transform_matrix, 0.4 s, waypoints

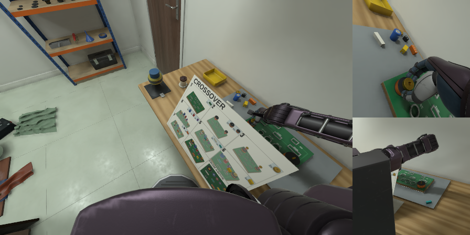R 424 -394 65, -1 0 -100, 85 -53 -1, 28, tips 12 18 104, 21 58 105, 4 59 105, -9 36 48, -18 35 43. Base. Camera 119 -4 574, 54 0 -84, 0 -100 0
matrix: 0.531 0.848 -0.012 0.424 0.848 -0.531 0.005 -0.394 -0.002 -0.012 -1.000 0.065; gripper: 0.028; thumb: 0.012 0.018 0.104; index: 0.021 0.058 0.105; middle: 0.004 0.059 0.105; ring: -0.009 0.036 0.048; little: -0.018 0.035 0.043
base: 0.000 0.000 0.000

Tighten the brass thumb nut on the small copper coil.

matrix: -0.143 0.990 -0.005 0.423 0.990 0.143 -0.002 -0.395 -0.001 -0.005 -1.000 0.066; gripper: 0.030; thumb: 0.013 0.017 0.104; index: 0.020 0.060 0.105; middle: 0.005 0.061 0.105; ring: -0.009 0.035 0.054; little: -0.018 0.033 0.048
